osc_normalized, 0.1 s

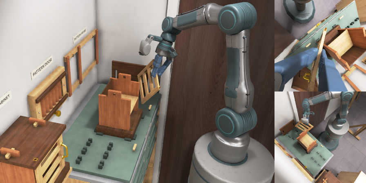R 486 -59 254, 9 31 -95, 47 82 32, 8. Base. Camera -259 1067 967, 51 -68 -52, -78 -62 5

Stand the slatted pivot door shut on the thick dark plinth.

[-0.033, 0.057, 0.018, 0.020, 0.089, -0.064, 1.00, 0.000, 0.000, 0.000]
